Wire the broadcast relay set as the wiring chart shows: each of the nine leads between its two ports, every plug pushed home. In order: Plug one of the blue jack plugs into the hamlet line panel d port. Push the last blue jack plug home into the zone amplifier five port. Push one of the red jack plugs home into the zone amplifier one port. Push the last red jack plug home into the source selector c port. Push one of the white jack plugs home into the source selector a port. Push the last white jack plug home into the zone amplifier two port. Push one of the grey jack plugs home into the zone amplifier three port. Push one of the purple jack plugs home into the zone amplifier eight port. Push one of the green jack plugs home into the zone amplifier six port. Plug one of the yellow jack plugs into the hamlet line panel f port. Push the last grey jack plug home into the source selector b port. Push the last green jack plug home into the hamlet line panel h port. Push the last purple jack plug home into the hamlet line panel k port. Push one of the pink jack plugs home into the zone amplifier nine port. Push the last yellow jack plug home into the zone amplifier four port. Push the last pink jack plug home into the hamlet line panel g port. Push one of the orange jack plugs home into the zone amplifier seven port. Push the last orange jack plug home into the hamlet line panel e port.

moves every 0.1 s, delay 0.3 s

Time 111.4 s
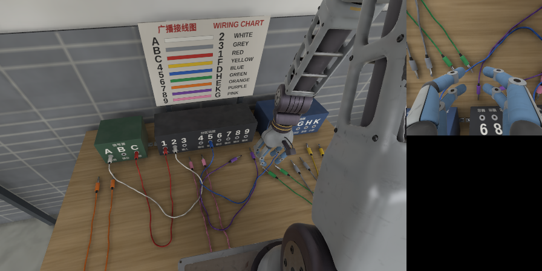C547 R562637351500600496402499480032t519476647i518524647m482524647r482476647e553486318 E490547

R549509494499500499500
R537514496
R523516497
R510512498
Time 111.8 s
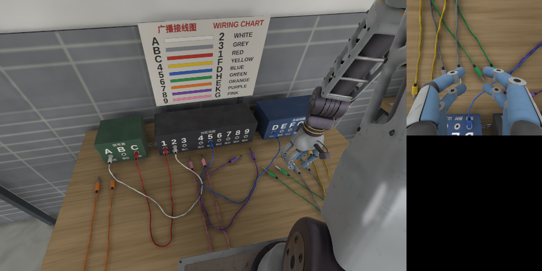C547 R585638348500600495402499479032t519476647i518524647m482524647r482476647e568488316 E490547

hold
hold
hold
R500508502t500502500i500498500m500498500r500503500
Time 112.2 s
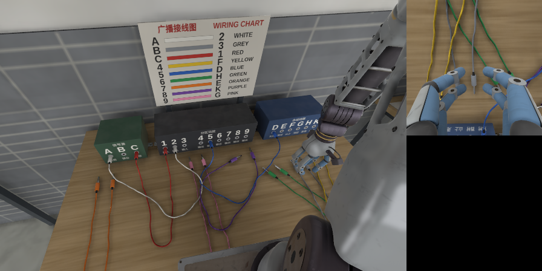C547 R594643347500600494402499479032t519476647i518524647m482524647r482476647e577493318 E490547

R500517503r500502500
R501523503500499499500t500508497i500488496m500488496r500512496
R501523502t500502500i500499500m500498500r500502500
R500522502501499500500t500502500i500498500m500498500r500502500
